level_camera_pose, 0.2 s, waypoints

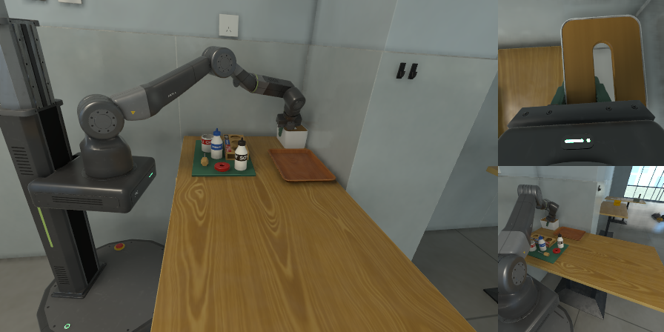R 209 417 1257, -2 86 50, 98 -8 17, 43. Base. Camera 469, 3 44 90, 100 -6 0
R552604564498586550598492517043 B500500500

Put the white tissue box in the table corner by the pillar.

R552604564499586550598492517057
